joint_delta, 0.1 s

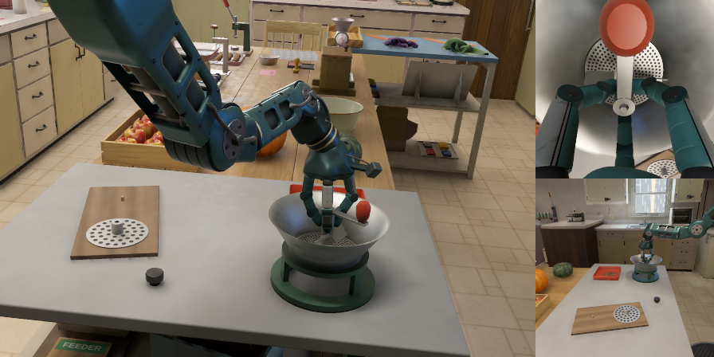R joints -15 34 59 -32 -64 -136, 610 79 935, 0 -9 -100, -92 40 -4, 15, tips 0 -16 152, 13 7 152, -14 8 151. Torso joints 813. Base. Camera -171 -489 1430, 67 63 -40, 70 -72 5

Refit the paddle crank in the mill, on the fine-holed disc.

R499501485494513510499t501526483i470479474m527483481 B500500500
